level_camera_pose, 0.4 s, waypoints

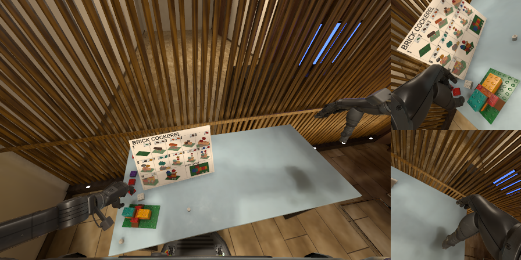R 468 316 324, 0 100 0, 0 0 100, 96, tips 15 -12 123, 21 106 124, 4 106 125, -13 107 122, -28 104 102. L -309 638 187, -3 100 2, -43 0 -90, 25, tips 15 -19 124, 15 -75 125, 7 -43 74, -10 -41 65, -22 -40 58. Base. Head 0 46. Camera 760, 0 72 70, 100 0 0
R617579331500600500500500600096t500500500i500500500m500500500r500500500l500500500 L423660297497600502457500410025t500500500i500500500m500500500r500500500l500500500 B500500500 E500500

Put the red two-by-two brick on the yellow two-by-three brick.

L415665312494599510418500443025r500501501
